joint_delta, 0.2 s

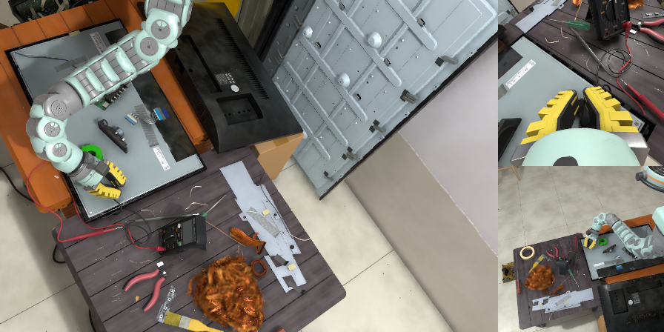R joints 43 13 23 12 78 -38 -103, 495 -280 39, 52 50 -69, 69 -72 -1, 7. Torso joints 239. Camera 911 -414 1120, -25 38 -89, 54 82 20

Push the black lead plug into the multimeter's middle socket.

R502499503505513498520494
